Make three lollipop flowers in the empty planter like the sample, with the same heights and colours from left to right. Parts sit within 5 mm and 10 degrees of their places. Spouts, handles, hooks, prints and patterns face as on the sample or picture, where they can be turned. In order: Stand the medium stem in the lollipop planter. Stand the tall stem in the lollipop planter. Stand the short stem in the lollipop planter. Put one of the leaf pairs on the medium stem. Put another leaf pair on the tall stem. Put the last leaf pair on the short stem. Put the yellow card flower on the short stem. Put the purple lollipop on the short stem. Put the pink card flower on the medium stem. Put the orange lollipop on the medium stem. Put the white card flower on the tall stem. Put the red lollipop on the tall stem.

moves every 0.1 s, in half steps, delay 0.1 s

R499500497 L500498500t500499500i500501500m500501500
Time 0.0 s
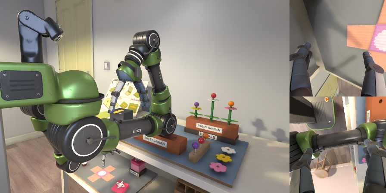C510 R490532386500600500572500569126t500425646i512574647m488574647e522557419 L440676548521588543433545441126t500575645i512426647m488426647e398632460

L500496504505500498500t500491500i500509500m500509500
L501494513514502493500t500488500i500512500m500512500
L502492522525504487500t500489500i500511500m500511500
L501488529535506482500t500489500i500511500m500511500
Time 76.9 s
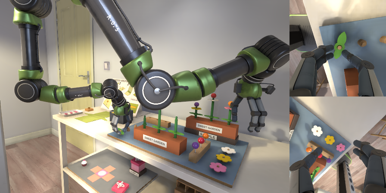C510 R588542383500600500509500400079t500451646i512547647m488547647e507512356 L474580451496600505579500562020t500519645i512481646m488482646e376526431

Lt500496500i500503500m500502500
hold
hold
Li500502500m500502499
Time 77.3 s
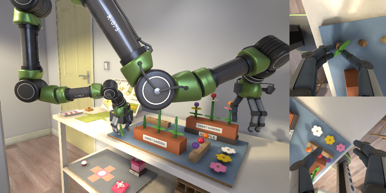C510 R588542382500600500509500400079t500451646i512547647m488547647e507512356 L474580451496600505579500562016t500517645i512483646m488483646e376526431

hold
Lt500498499
Lt500497499
hold
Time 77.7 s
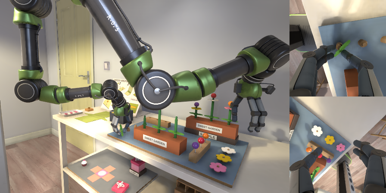C510 R588542382500600500509500400079t500451646i512547647m488547647e507512356 L474580451496600505579500562015t500517645i512485646m488484646e376526431

hold
Lt500499500m500501500
Lt500501500m500501500
Lt500502500i500498500m500498500
Lt500503500i500497500m500497500
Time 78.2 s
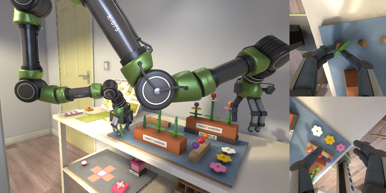C510 R588542382500600500509500400079t500451646i512547647m488547647e507512356 L474580451496600505579500562016t500517645i512485646m488484646e376526431

Lt500504500i500495500m500495500
Lt500508500i500491500m500492500
Lt500510500i500489500m500490500
hold
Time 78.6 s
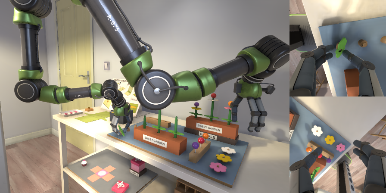C510 R588542383500600500509500400079t500451646i512547647m488547647e507512356 L474580451496600505579500562029t500524645i512478646m488478646e376526430

hold
hold
Lt500501500
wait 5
L497500501
hold
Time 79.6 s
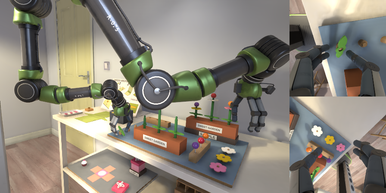C510 R588542382500600500509500400079t500451646i512547647m488547647e507512356 L474580451496600505579500562041t500530645i512471646m488471646e376526431

hold
L496500498497500503500
L496502494492500508500
L494504493491500511500
L494506493
L493504497
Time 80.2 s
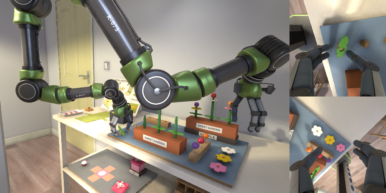C510 R588542382500600500509500400079t500451646i512547647m488547647e507512356 L473581450493600502579505562041t500530645i512471646m488471646e377527431

L494502500
L494500500
L494500500
L492498499
